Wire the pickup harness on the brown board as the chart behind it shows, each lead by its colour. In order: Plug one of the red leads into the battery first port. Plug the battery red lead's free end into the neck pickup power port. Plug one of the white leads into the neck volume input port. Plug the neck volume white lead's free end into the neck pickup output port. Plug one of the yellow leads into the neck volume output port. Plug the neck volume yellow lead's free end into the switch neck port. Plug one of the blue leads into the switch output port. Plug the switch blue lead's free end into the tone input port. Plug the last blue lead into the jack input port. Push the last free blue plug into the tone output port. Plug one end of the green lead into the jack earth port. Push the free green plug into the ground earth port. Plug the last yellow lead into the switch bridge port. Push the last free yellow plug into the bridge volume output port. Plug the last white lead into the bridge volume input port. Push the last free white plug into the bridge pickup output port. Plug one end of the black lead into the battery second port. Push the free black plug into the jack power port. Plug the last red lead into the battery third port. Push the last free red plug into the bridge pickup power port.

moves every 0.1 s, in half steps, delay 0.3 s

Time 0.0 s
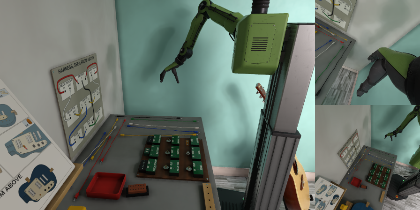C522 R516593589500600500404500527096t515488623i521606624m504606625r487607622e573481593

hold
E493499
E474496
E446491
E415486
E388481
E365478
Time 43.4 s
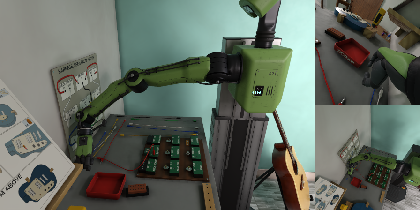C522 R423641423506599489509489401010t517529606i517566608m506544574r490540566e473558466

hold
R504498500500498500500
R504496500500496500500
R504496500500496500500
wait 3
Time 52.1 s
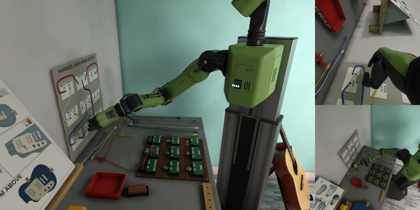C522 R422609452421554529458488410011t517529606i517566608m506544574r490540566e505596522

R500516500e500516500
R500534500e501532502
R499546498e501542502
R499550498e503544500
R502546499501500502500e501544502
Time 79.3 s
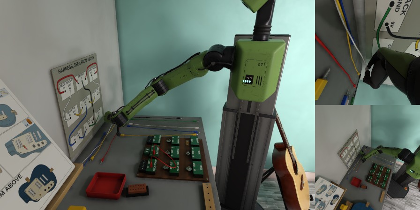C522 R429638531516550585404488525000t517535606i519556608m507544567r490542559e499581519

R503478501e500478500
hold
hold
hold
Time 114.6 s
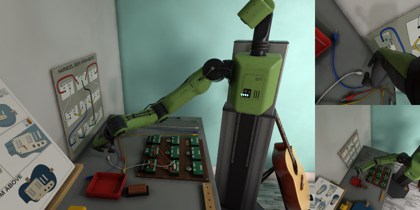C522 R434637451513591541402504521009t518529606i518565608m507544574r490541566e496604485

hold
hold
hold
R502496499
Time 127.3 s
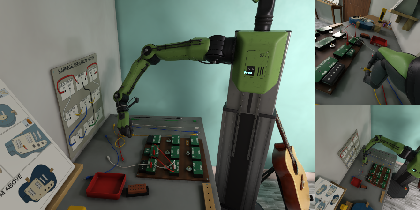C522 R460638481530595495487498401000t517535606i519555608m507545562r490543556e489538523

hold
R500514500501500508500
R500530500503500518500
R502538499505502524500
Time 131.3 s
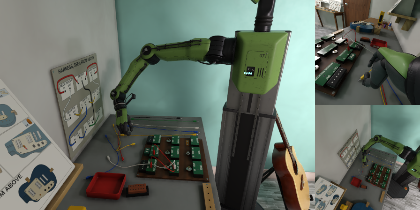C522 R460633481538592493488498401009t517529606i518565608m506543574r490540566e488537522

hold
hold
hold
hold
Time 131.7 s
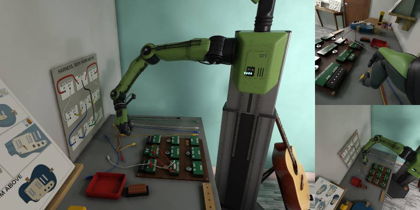C522 R460633481538592493488498401009t517529606i518565608m506543574r490540566e488537522

hold
hold
hold
hold
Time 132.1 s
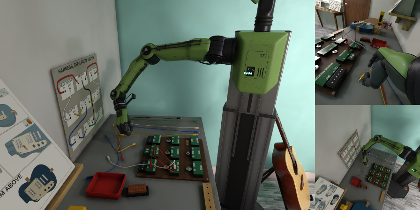C522 R460633481538592493488498401009t517529606i518565608m506543574r490540566e488537522

hold
hold
hold
hold
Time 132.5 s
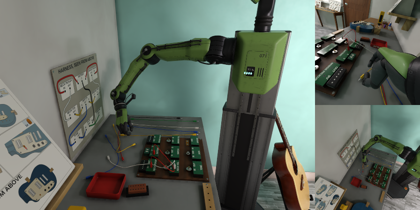C522 R460633481538592493488498401009t517529606i518565608m506543574r490540566e488537522

hold
hold
hold
hold
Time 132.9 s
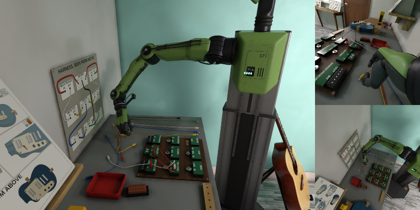C522 R460633481538592493488498401009t517529606i518565608m506543574r490540566e488537522

hold
B500500504
B502500515
B503500528
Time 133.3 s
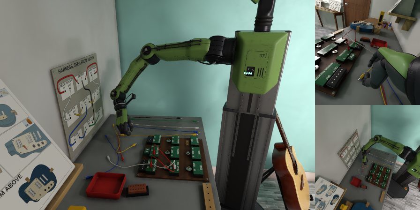C522 R460633481538592493488498401009t517529606i518565608m506543574r490540566e488537522

R500500494 B504500540
B506500551
B507500561
R501500496 B507500567
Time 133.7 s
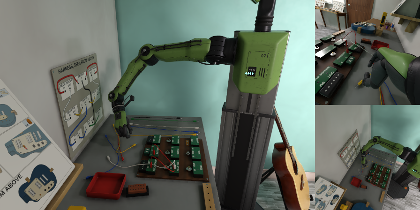C522 R460633472539592495493498400009t517529606i518565608m506543574r490540566e486537516

R502500498500498500500 B508501572
B509501574
B508501573
R500500498 B507501571
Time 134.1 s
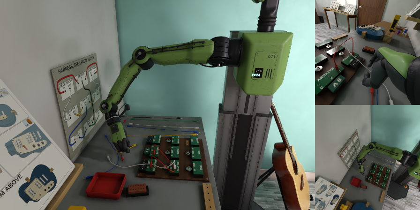C522 R465633435539592504516498401009t517529606i518565608m506543574r490540566e480537482

B507501566
B507500559
B506500549
R500500502 B504500538
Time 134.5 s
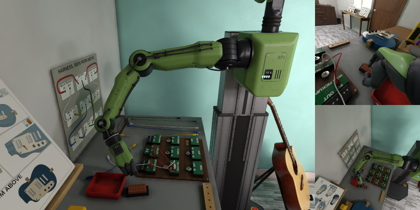C522 R475633405537592512535498406009t517529606i518565608m506543574r490540566e480537457

B502500526
R499498506 B501500514
hold
R500500502
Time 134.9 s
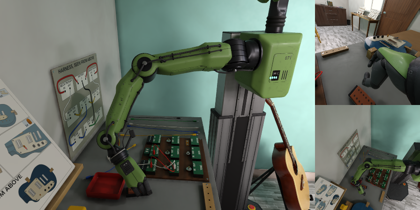C522 R486633385535592517548498412009t517529606i518565608m506543574r490540566e485537435

hold
hold
hold
R500494500
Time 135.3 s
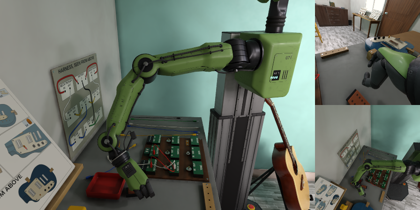C522 R487633383535592517549498413009t517529606i518565608m506543574r490540566e486538432

R500482500e500482500
R502466500e500468500
R502452500e500456498
R502444500e501454496
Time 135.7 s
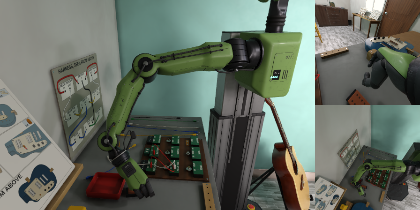C522 R487632383535592517549498413009t517529606i518565608m506543574r490540566e486537432

R501446502e500454498
R501450502e500456498
R501454502e500456500
R501462502e500458502
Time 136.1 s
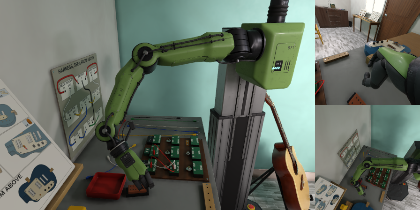C522 R487622383536592518550497413009t517529606i518565608m506543574r490540566e486528432

R503476503e499470504
hold
hold
hold
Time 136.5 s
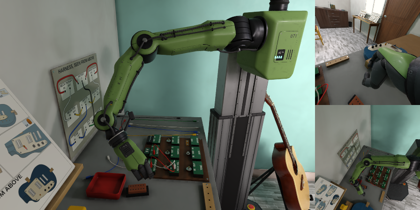C522 R487613383535592517549498413009t517529606i518565608m506543574r490540566e486518432

hold
hold
R483514502500508508500
R466530506498516516500
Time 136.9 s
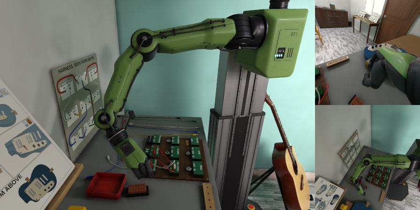C522 R487613383535592517549498413009t517529606i518565608m506543574r490540566e486517432

R454538511499520520500
R448542512498524524500
R445542513500526525500
R447538514500526525500
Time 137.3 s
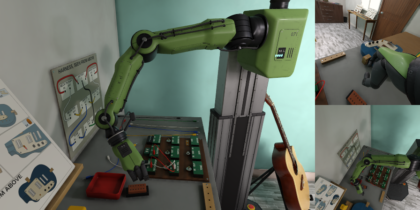C522 R482617384529595514542501409009t517529606i518565608m506543574r490540566e485518434

R447536516500526527500
R448534518500526527500
R450530520500526527500
R449528522501524527500
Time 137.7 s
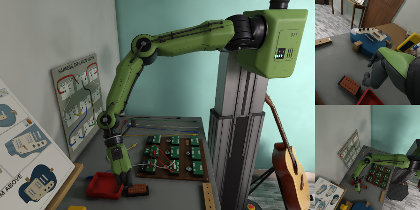C522 R470626387513599510523507403009t517529606i518565608m506543574r490540566e485522439

R451524525501524527500
R450522527501526527500
R452520527501526527500
R455518530502526525500
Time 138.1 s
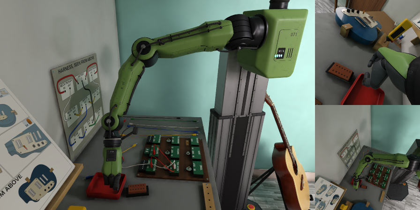C522 R458633392495599510502510401009t517529606i518565608m506543574r490540566e485525444

R457514531504526526500
R459510531504526526500
R463508534504526524500
R464504536504526524500
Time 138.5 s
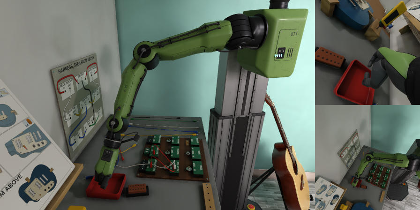C522 R446637399478597514480509402009t517529606i518565608m506543574r490540566e486528449

R467502539504526524500
R469500540506526524500
R473498541506526524500
R477496542506526524500
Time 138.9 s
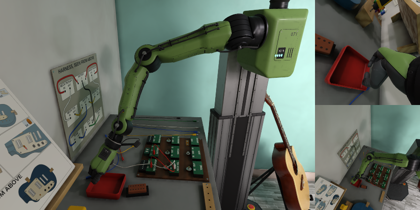C522 R437638407464591523459507409009t517529606i518565608m506543574r490540566e487532453

R481496545508528525500
R484494546508528525500
R489492545509526523500
R493490546511526521500
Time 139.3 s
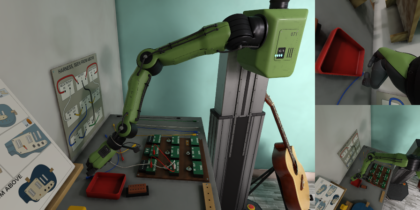C522 R431637417454582535441501419009t517529606i518565608m506543574r490540566e489536456

R496488549511526521500
R500486549511528521500
R502484548513528522500
R506484549514528520500
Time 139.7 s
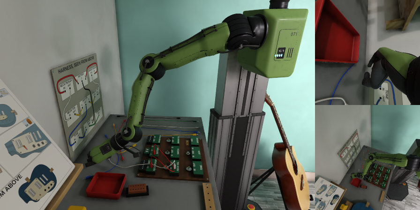C522 R429635428450570551426495433009t517529606i518565608m506543574r490540566e492541459

R510482550514528520500
R512480550514528518500
R513480549514526518500
R516480545515526516500
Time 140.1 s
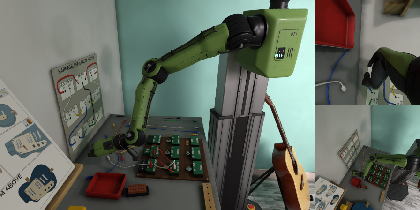C522 R430631440453557567414489450009t517529606i518565608m506543574r490540566e494546460

R515482539513522514500
R513486530510516511500
R508492516507510506500
hold
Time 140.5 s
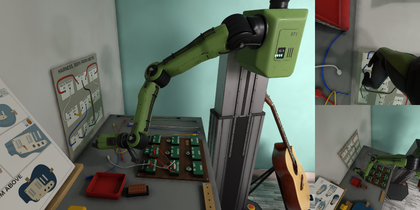C522 R433627451461544581408482466009t517529606i518565608m506543574r490540566e497551461

hold
hold
hold
hold
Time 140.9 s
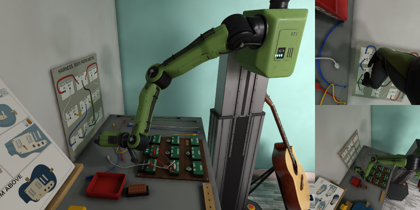C522 R435625454465540585406480471009t517529606i518565608m506543574r490540566e498552461

R500508500e500508500
R500518500e500518500
R500522500e500522500
R500514500e500514500
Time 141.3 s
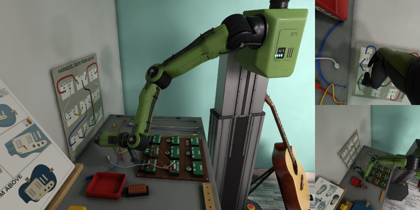C522 R435625454465540585406480471009t517529606i518565608m506543574r490540566e498552461

hold
hold
R498518501495500497500t500498500i500501500
R493540504490502491500
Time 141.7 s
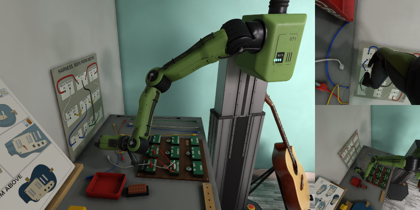C522 R434629454465540585407480471009t517529606i518565608m506543574r490540566e497556461

R493552504489504487500
R497556503489502487500
R501554502486502488500
R503548503486500490500
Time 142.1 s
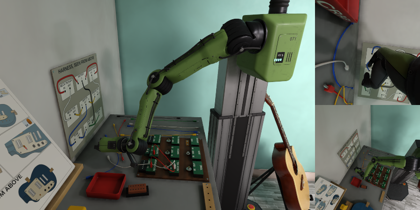C522 R433637454469546583405484474012t517528606i518566608m506543574r490540566e500560460

R501538502487500493500
R501528502491500494500
R500520500493498496500
R500512498492498498500
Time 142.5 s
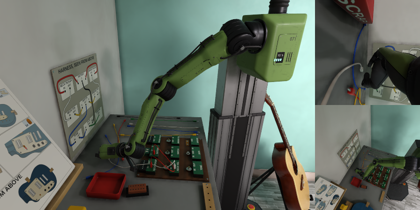C522 R434646455473555579404488475012t517528606i518566608m506543574r490540566e503564458

R500506500496500499500
Rt502500501
hold
Rt504500502
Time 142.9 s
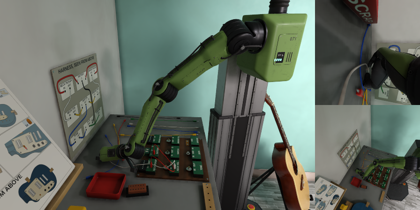C522 R434650455474560576404489475011t515528605i518566608m506543574r490540566e504566458

R500502502
R500500502
Rt504503501i500496500
R500498502t503504501i500495500
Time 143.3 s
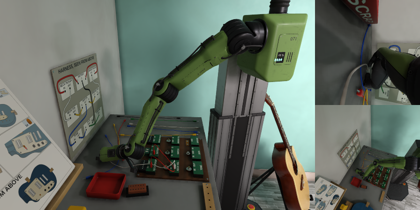C522 R434650454474560576404490476011t515528606i518566608m506543574r490540566e504566457

Ri500495500
Rt503504500i501495500
Ri501495500
Rt503503500i501495500
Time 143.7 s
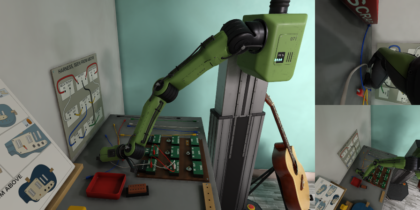C522 R434650454474560576404490476008t515530606i518562608m506543574r490540566e504566458

R500500502500500500500t502503500i500494500
Rt502503500
Rt502503500i501494499
Rt501500499i500497498
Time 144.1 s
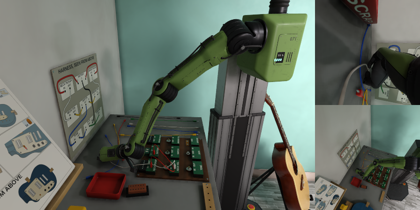C522 R434650455474560576404489476002t516533606i519558609m506543574r490540566e504566458

Rt501502498i501495497m500500498r500500498
Rt501504498i501494496m500500497r500500497
Ri501495497m500500497r500500497
Rt501504499i501494497m500500497r500500497
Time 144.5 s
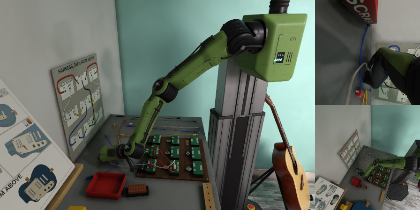C522 R434650455474560576404489475000t517534606i518556609m506543574r490540566e504566458

R502500500m500500497r500500497
R502496500502500500500i501493497m500500497r500500497
R502490500504500501500t501504499m500500497r500500497
R500482500507502504500i501494497m500500497r500501497
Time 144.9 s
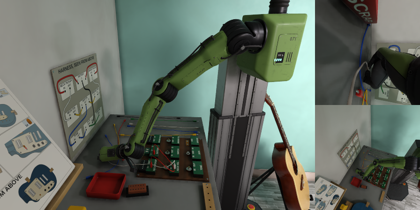C522 R434650455474560576404489475000t517535605i519555608m506543570r490540562e504566458

R500478500509502504500t500502499i501496497m500500497
R500470500513500505500i501497498m500501498r500502499
R502464500515500506500m500501500r500501501
R502462500515502506500m500500502r500500502
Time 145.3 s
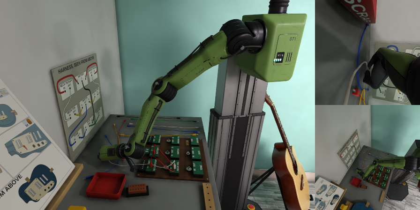C522 R434648455474557578404488476000t517535606i519555609m506543566r490541558e504565458

R500466500515502506500
R500478500
R500492500504500501500
hold
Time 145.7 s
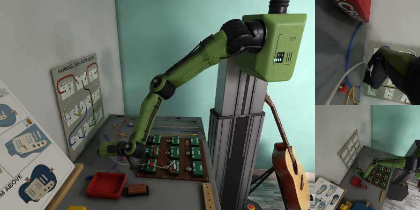C522 R434640455472547584404487475000t517535606i519555609m506544566r490542559e502563459

hold
hold
hold
R502498500
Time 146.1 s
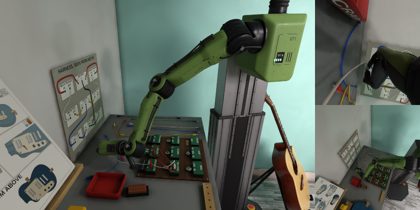C522 R434638455472544585404487475000t517535606i519555609m506544567r490542559e501562458

R502488500e500486500
R500470500e500470500
R500456500e498458501
R502446500e497450503
